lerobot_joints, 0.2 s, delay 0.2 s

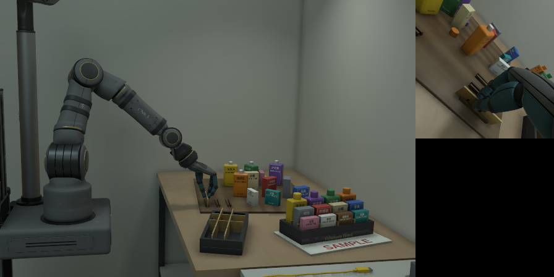R joints -82 26 -66 125 22 8 14, 477 123 40, 6 0 -100, 99 -12 6, 0, tips 13 33 106, 17 46 106, 4 46 106. Torso joints 517. Base. Camera 170 -1405 470, 19 97 -16, 98 -19 2
{"j1.pos": -82.5, "j2.pos": 26.5, "j3.pos": -65.9, "j4.pos": 125.1, "j5.pos": 21.6, "j6.pos": 8.4, "j7.pos": 13.5, "grip.pos": 0, "thumb_x.pos": 12.8, "thumb_y.pos": 33.0, "thumb_z.pos": 105.7, "index_x.pos": 17.5, "index_y.pos": 45.6, "index_z.pos": 106.3, "middle_x.pos": 3.6, "middle_y.pos": 46.1, "middle_z.pos": 106.1, "t1.pos": 517.0, "forward.pos": 0.0, "left.pos": 0.0, "turn_left.pos": 0.0}

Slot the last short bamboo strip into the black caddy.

{"j1.pos": -87.2, "j2.pos": 25.5, "j3.pos": -71.5, "j4.pos": 124.4, "j5.pos": 20.2, "j6.pos": 11.5, "j7.pos": 14.1, "grip.pos": 0, "thumb_x.pos": 12.8, "thumb_y.pos": 37.3, "thumb_z.pos": 103.7, "index_x.pos": 17.3, "index_y.pos": 41.9, "index_z.pos": 105.8, "middle_x.pos": 3.6, "middle_y.pos": 45.7, "middle_z.pos": 104.8, "t1.pos": 517.0, "forward.pos": 0.0, "left.pos": 0.1, "turn_left.pos": 0.0}
